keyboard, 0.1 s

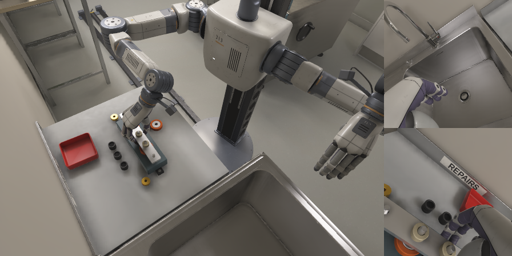R -152 753 504, 0 100 0, -82 0 -58, 31, tips 15 25 124, 23 70 125, 6 70 125, -10 40 62, -21 39 56. L 394 562 330, 0 100 0, 67 0 74, 96, tips 15 12 123, 21 -106 124, 4 -106 125, -13 -107 122, -28 -104 102. Base. Camera 1673, 4 81 58, 100 -5 0

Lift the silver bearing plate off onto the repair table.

R> r6 x15 ring 0 0 -1
